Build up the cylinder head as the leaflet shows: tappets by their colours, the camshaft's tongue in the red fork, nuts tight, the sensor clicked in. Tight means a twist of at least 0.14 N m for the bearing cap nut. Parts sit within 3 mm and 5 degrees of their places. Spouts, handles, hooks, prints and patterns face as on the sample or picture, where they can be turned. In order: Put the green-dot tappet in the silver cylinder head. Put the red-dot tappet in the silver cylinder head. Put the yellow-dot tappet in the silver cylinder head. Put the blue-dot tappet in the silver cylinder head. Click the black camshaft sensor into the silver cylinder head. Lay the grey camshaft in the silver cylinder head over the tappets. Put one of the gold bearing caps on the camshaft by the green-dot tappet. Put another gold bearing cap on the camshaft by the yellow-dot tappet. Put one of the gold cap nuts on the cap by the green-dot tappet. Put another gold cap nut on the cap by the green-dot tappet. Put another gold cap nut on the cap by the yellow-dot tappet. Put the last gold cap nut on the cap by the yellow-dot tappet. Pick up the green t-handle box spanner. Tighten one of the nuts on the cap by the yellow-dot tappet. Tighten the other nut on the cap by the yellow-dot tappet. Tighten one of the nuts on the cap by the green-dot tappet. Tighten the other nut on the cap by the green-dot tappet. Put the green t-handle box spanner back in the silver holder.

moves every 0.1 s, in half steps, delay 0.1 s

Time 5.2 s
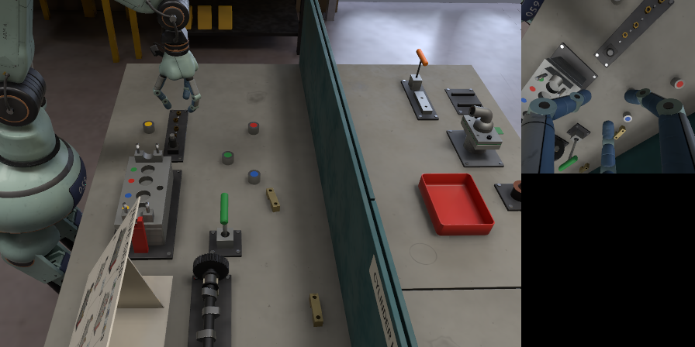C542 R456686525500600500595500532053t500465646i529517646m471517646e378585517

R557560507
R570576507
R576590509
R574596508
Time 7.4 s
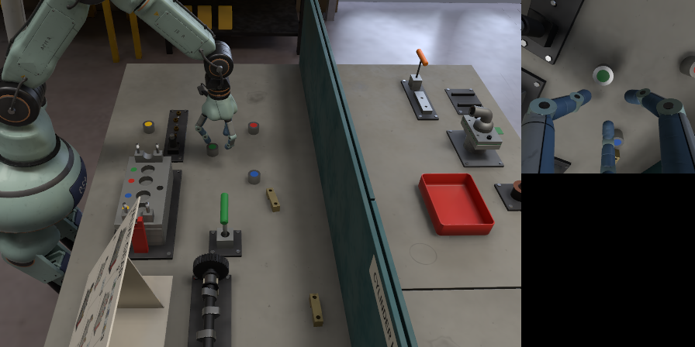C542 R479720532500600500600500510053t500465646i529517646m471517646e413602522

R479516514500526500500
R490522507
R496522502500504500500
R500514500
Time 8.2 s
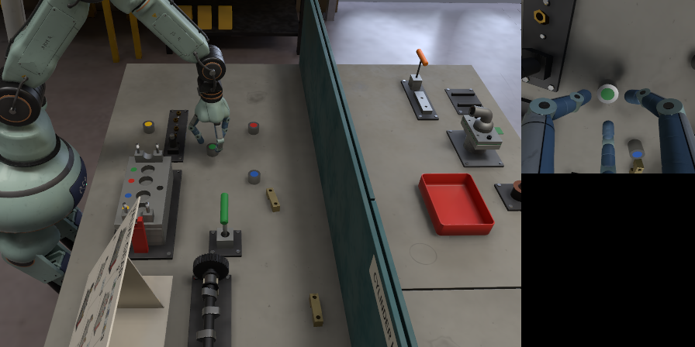C542 R474725535500600499599500490053t500465646i529517646m471517646e413602524

R497520500
R497526500
R500526500503500500500
R500522500
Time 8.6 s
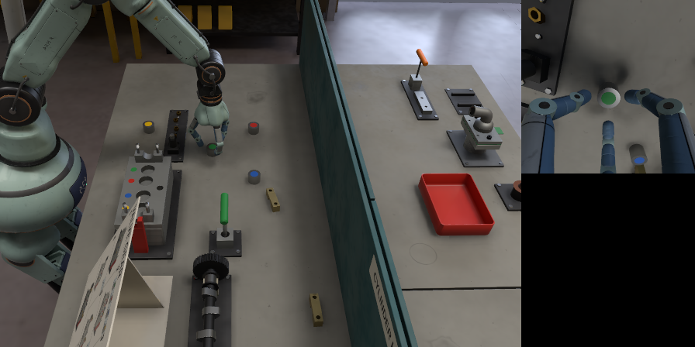C542 R474728535500600499599500490053t500465646i529517646m471517646e415603524

R500516500500500500500
hold
R500502500
hold
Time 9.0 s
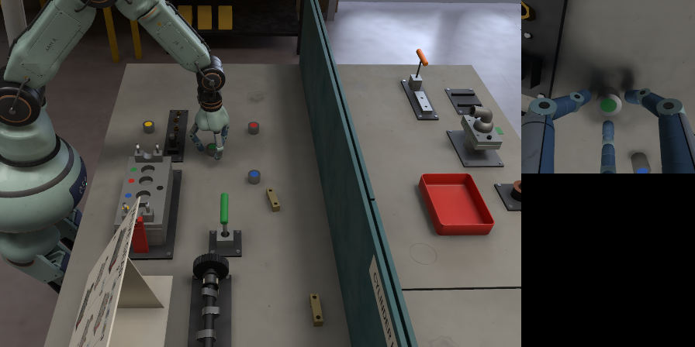C542 R474732535500600500599500490053t500465646i529517646m471517646e417605524

hold
Rt500505500i496497500m504497500
hold
Rt500505500
Rt500505500i496498500m504498500
Rt500505500i496498500m504498500
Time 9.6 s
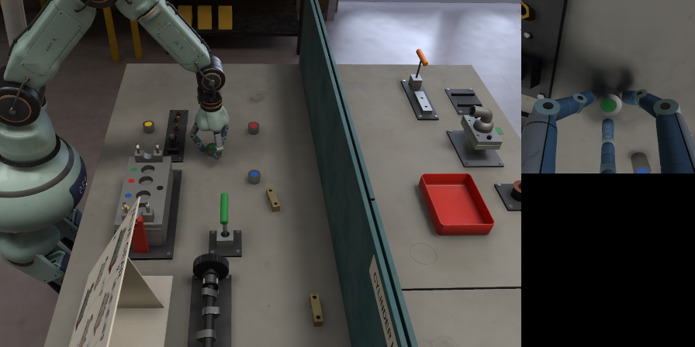C542 R474732535500600500599500490044t500470646i526515646m474515646e417605524

Rt500505500i496498500m504498500
Rt500502500i496498500m504498500
Rt500499500i501500500m504498500
Ri501500500m504498500
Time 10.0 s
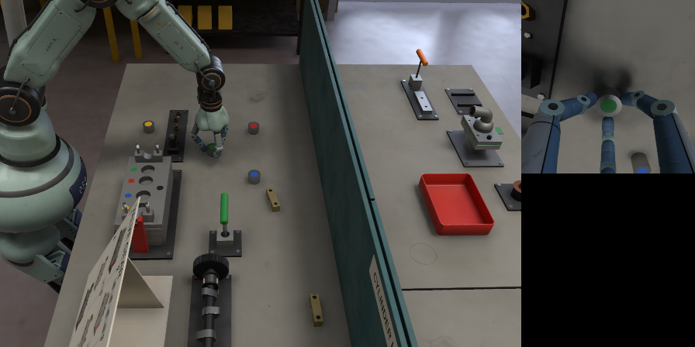C542 R474732535500600500599500490036t500474647i523514647m478512646e417605524

Rm504498500
Rm504498500
Rm504498500
Rm504497500
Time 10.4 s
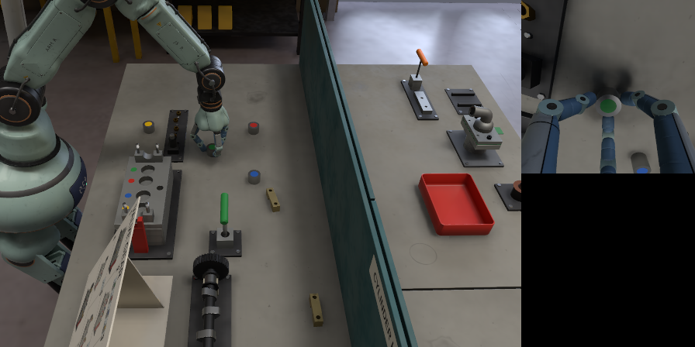C542 R474732535500600500599500490034t500473647i524514647m483510647e417605524

Rm504497500
Rt500503499i496498499m503498499
Rt500507498i491495497m506497496
Rt500510497i488493495m509495494
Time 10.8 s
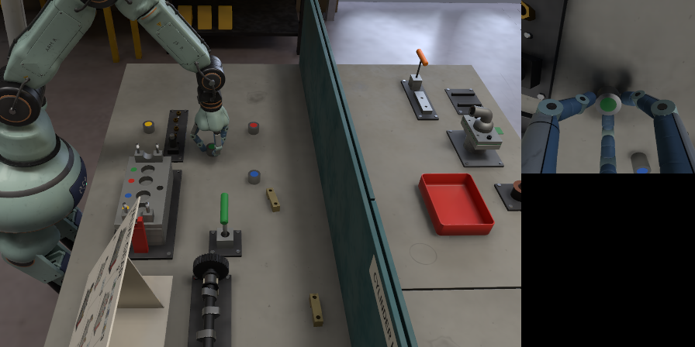C542 R474732535500600500599500490032t500473647i524514647m486508647e417605524

Rt500510496i488492494m510494494
R500492500i489492495
R498478499m509495495
R495460494500502500500t500509497
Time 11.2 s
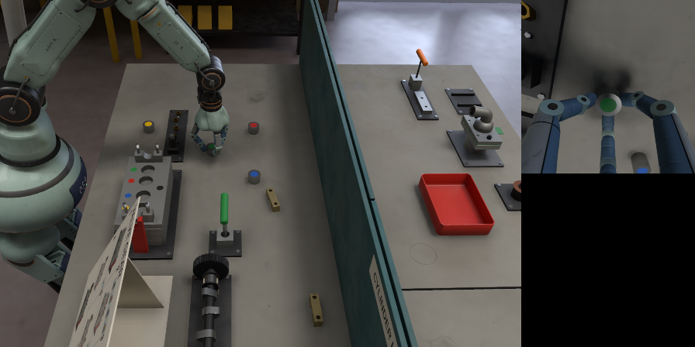C542 R474731535500600500599500490028t500475646i522513646m487508646e416605524

R490444487500504500500
R478434476500508500500t500510496i488491494m511494494
R463424463500512500500t500512495i486491493m512493493
R453416450500516500500t500513495i484490493m513493493
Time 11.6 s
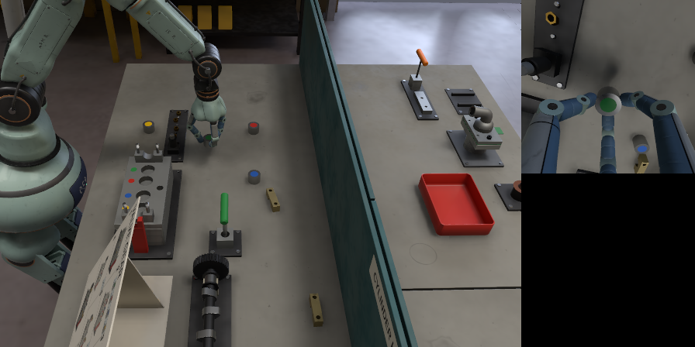C542 R471720532500600500599500487028t500474646i522513646m487507645e408598522

R444420441499518502500
R439426435499520502500
R436432432499522502500
R431440429499522502500
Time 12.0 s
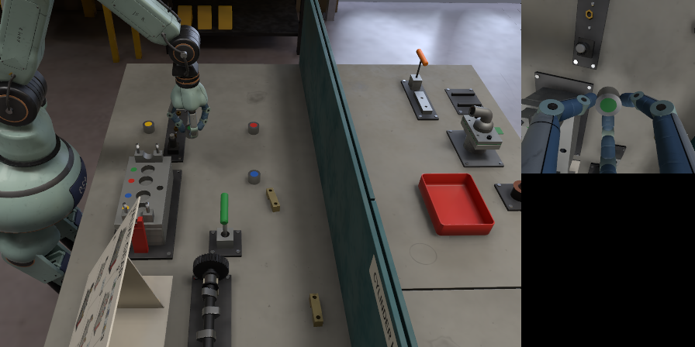C542 R459703520501600500597500474028t500475646i522514646m487507645e390588516

R429448425499524502500
R427464423499524502500i485489492
R427480423499524502500
R441508436499520502500
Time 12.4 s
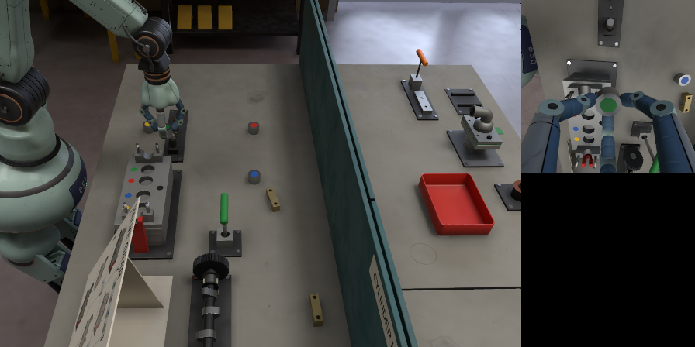C542 R444692504501600500591500458028t500475646i522514646m487507645e371583515

R459540455499514502500
R476560475499508502500
R490564490
R497554498
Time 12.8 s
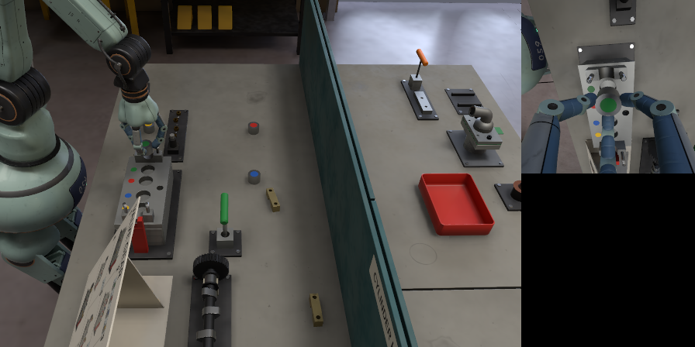C542 R435699493500600500585500448028t500475646i522513646m487507645e369583515

R500538500
R500522500
hold
hold
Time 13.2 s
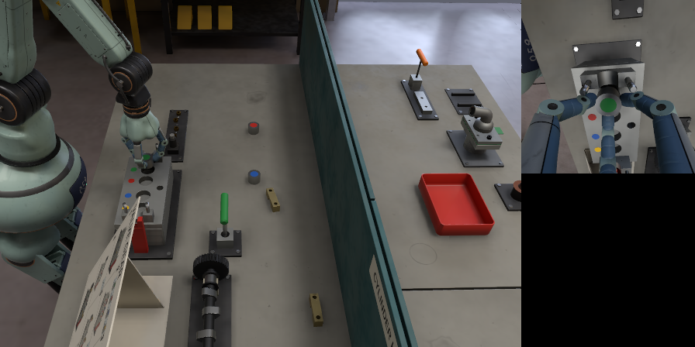C542 R434708493500600500585500448028t500475646i522513646m487507645e376584513

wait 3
R502500501
hold
Ri485488492
hold
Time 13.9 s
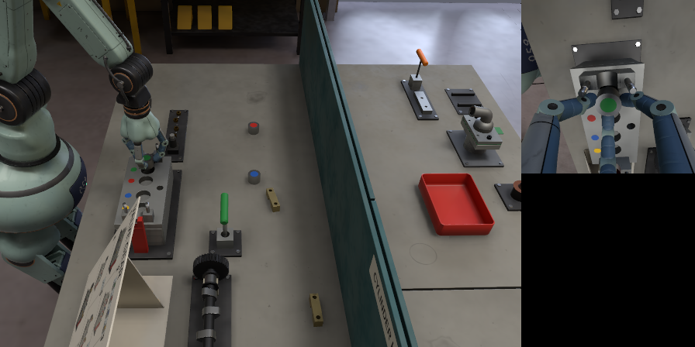C542 R434708493500600500585500448028t500475646i522513646m487507645e376584513

hold
R501502498t500509497i490491495m507496497
R501504496502500501500
R500506493
